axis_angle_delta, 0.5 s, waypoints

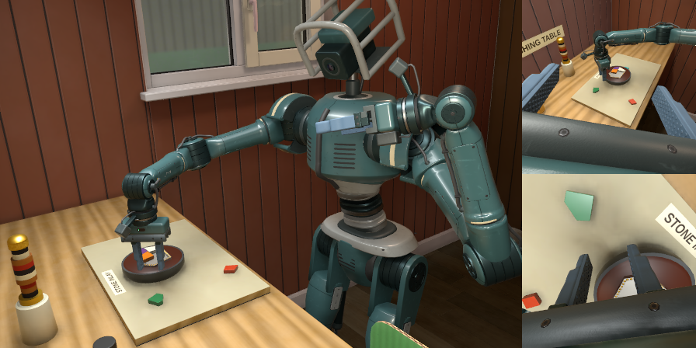R 578 -170 91, -1 0 -100, 72 -69 0, 43. L 345 242 454, 41 -89 -22, -90 -36 -24, 110. Base. Camera 962 839 649, -56 -77 -31, -79 61 -6

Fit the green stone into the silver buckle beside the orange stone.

right position: 1.9 5.8 -3.4; rotation: -0.01 -0.01 -1.00 25.5
left position: 0.0 0.0 0.0
base: 0.0 0.0 0.0
